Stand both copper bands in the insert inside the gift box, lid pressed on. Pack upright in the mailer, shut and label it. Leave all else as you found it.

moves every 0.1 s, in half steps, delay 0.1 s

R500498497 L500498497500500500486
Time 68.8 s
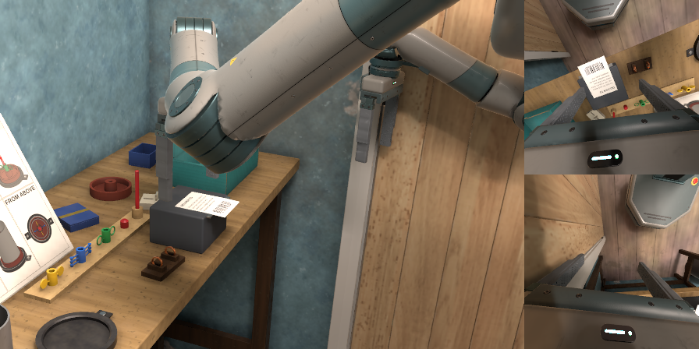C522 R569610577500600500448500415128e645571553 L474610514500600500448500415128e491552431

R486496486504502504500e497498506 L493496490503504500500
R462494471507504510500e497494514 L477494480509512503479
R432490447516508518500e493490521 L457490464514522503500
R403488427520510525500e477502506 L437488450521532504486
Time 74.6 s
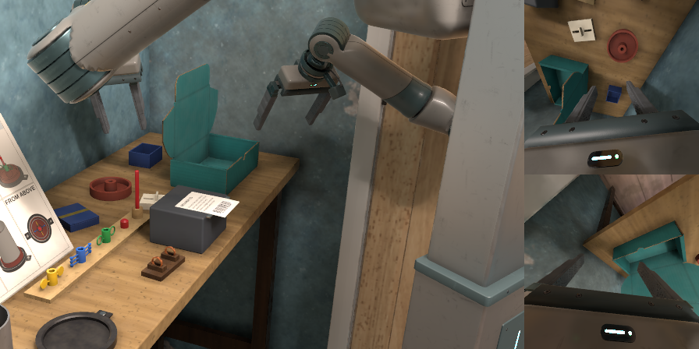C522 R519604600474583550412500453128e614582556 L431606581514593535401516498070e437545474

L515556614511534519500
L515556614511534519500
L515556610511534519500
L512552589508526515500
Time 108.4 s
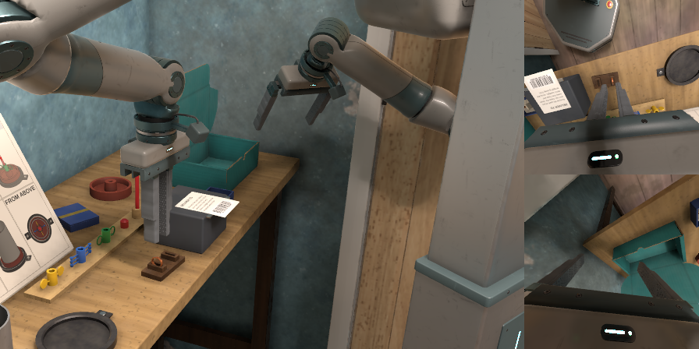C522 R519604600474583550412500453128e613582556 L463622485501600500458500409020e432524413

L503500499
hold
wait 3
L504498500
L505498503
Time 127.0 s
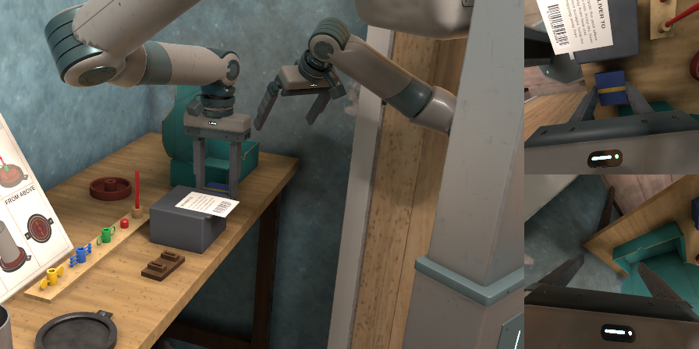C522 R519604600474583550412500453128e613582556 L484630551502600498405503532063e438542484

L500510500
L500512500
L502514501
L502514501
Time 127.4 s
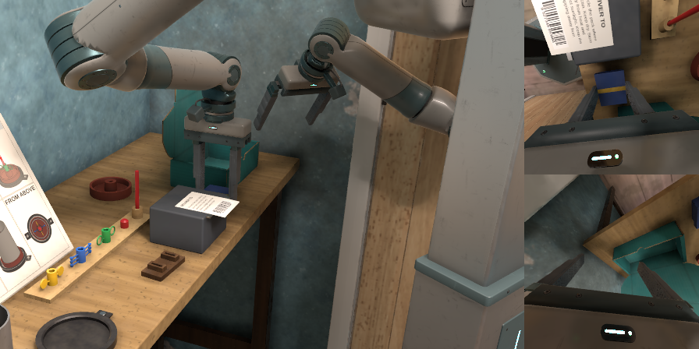C522 R519604600474583550412500453128e613582556 L484632551502600499405502532063e438543483

L502516501
L500518500
L500518500
hold
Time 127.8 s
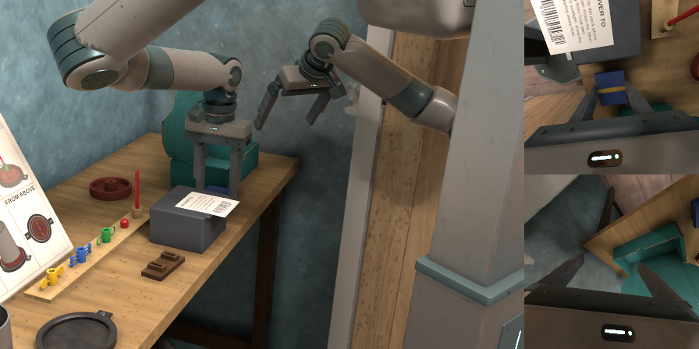C522 R519604600474583550412500453128e613582556 L484632551501600499405501532063e439544483

L500518500500500500504
hold
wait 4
L501488498
L501458503500498500500
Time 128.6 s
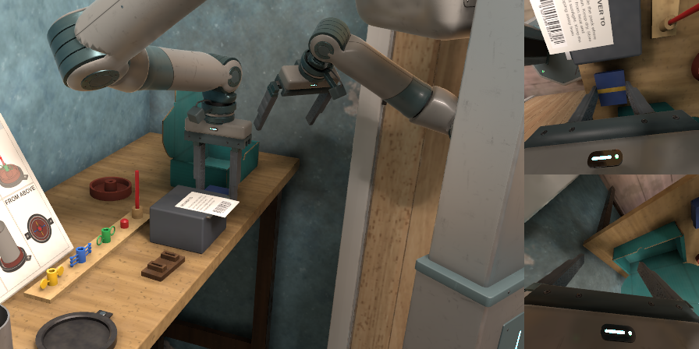C522 R519604600474583550412500453128e613582556 L484633551501600499405502532063e439544483

L500414513500488500500
L498376526500476500500
L500358536500464500500
L499356542500458500500e483452543
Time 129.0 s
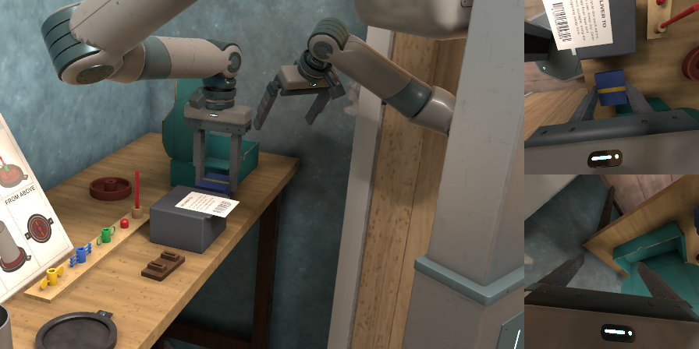C522 R518604601474583550412500453128e613582556 L484626553501600500404501529063e437541484

L498368548500454500500e489456548
L497384552500450500500e495462551
L498408555500448500500e504472551
L499428555500448500500
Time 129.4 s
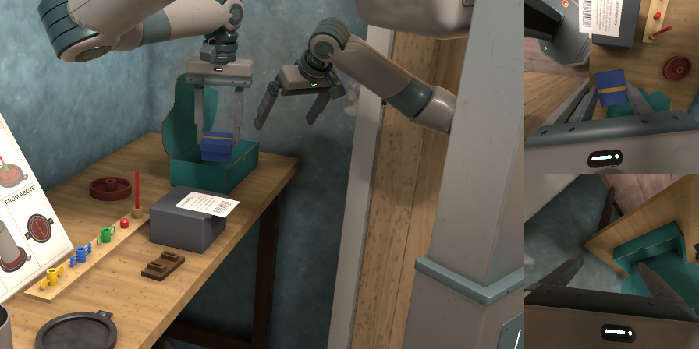C522 R519604600474583550412500453128e613582556 L483602560501600500400501503063e434534490

L499446555500448500500
L498462555500448500500
L498476555500448500500
L497484556500448500500
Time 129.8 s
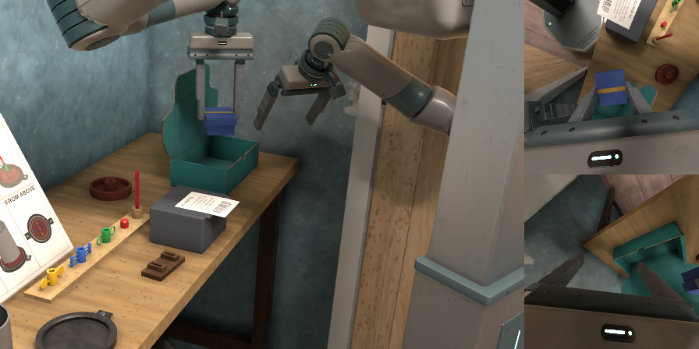C522 R519604600474583550412500453128e613582556 L483592569502600500403502475063e436532498

L497494556500450500500
L497498556502450501500
L496506554502450501500
L498510555502448501500
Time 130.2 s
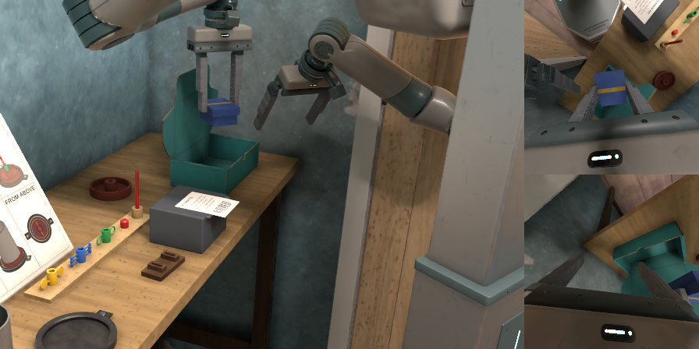C522 R519604600474583550412500453128e613582556 L482591578502600500414502449063e440532504

L498518555502448501500
L498526555502448501500
L497538556502448501500
L495550555502448501500
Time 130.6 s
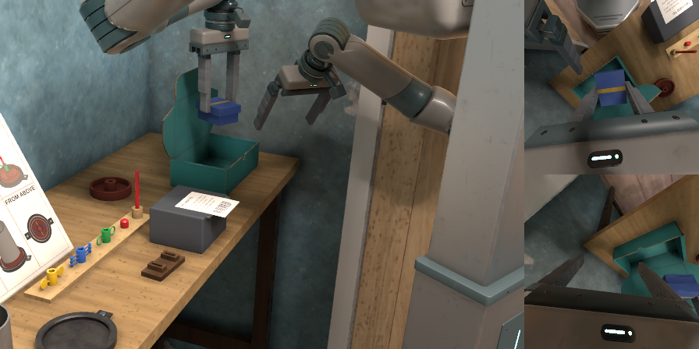C522 R519604600474583550412500453128e614582556 L481594587501600501432502427063e446535509

L496564554500448500500
L497574552502450501500
L498574544502458501500e545522527
L499566533502470501500
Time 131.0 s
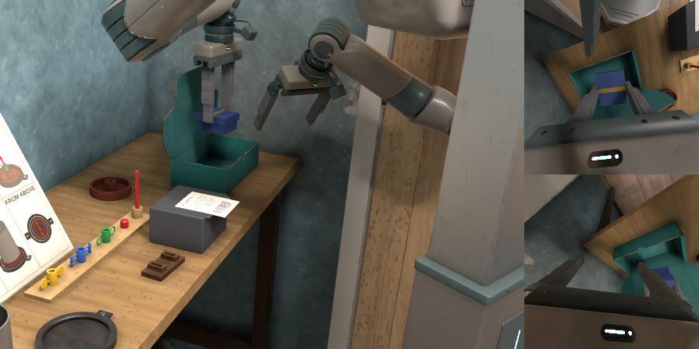C522 R519604600474583550412500453128e614582556 L480601595501600501452501412063e453539515

L498546517502482501500
L499524506
hold
hold
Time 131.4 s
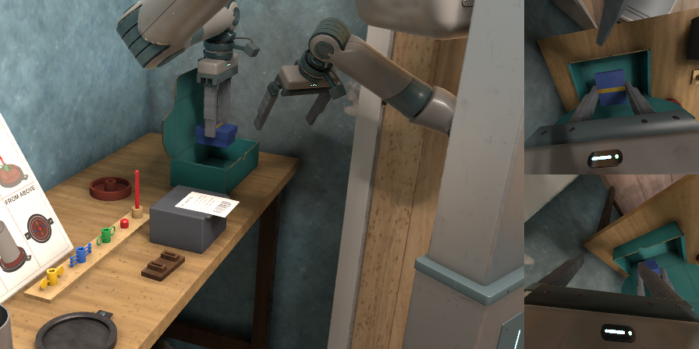C522 R519604601474583550412500453128e613582556 L480612600501600501467502405063e458541517

hold
L500518500
L497538501
L497564501
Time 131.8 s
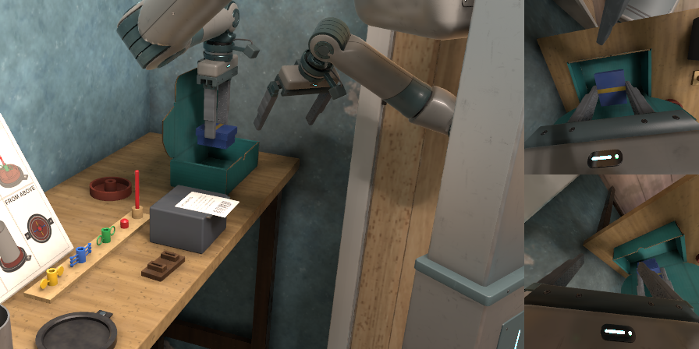C522 R519604600474583550412500453128e613582556 L480612601501600502468502405063e458541517

L496576500
L496580498500500500500
L497574496
L498558499
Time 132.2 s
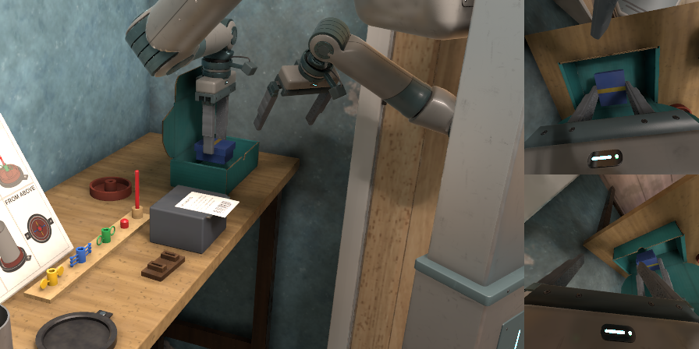C522 R519604600474583550412500453128e613582556 L479623601501600501468502405063e462545517

L501542498
L501524498
hold
hold
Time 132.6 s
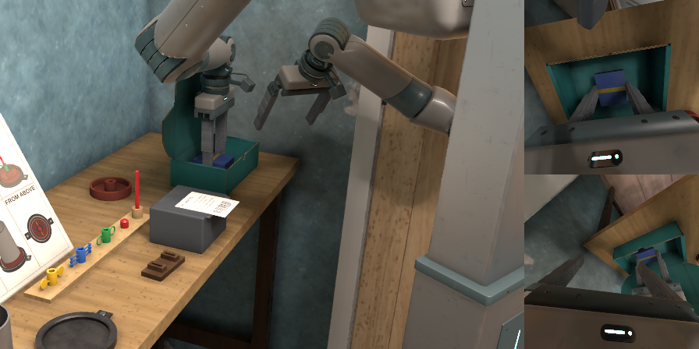C522 R519604600474583550412500453128e613582556 L479632601501600501468502405063e465547517

hold
L499500497500498500522
hold
hold
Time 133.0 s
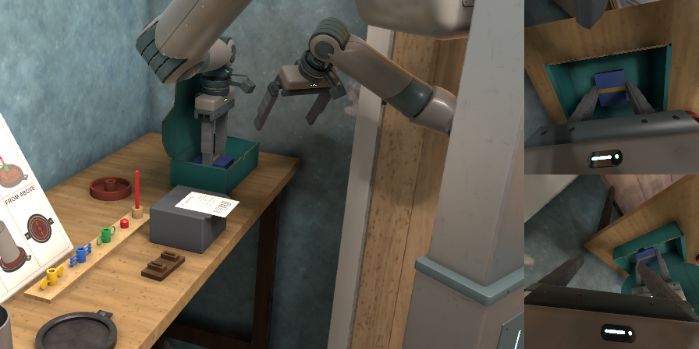C522 R519604600474583550412500453128e613582556 L479632601501600501468502405080e465547518

hold
hold
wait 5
L501470498
L502440496e476478499
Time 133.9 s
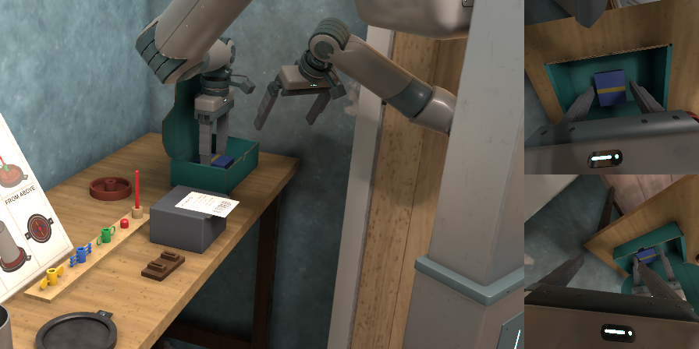C522 R519604600474583550412500453128e613582556 L479632601501600501468502405085e465547517

L504400497e462468499
L506378496e457460501
L507380495
L504398496
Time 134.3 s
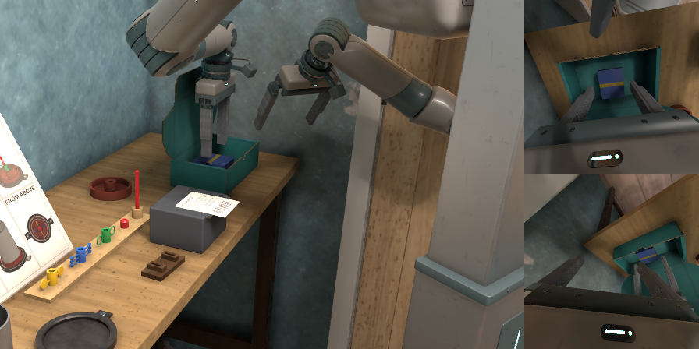C522 R519604600474583550412500453128e614582556 L479620601501600502468502405085e461544517

L504434496
hold
hold
hold
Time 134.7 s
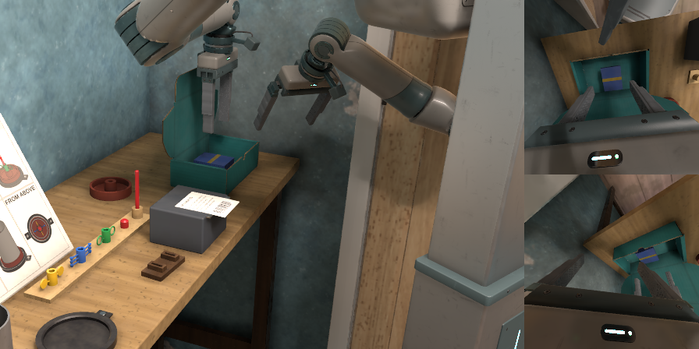C522 R519604600474583550412500453128e614582556 L480607601501600502468502405085e457540517

hold
B499500501
B490501510
B476503525
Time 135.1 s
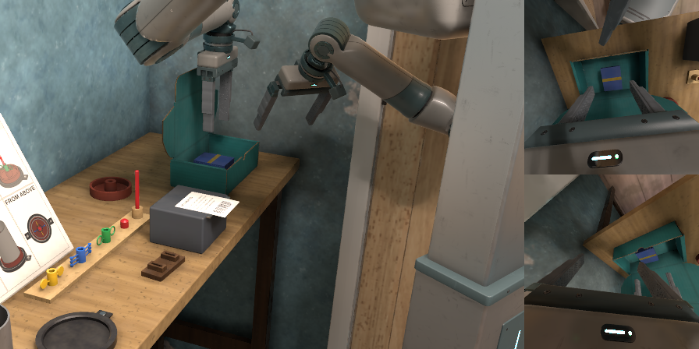C522 R519604600474583550412500453128e614582556 L480607600501600501469502405085e457540517

B461504540
B453505547
B454505546
B465504535
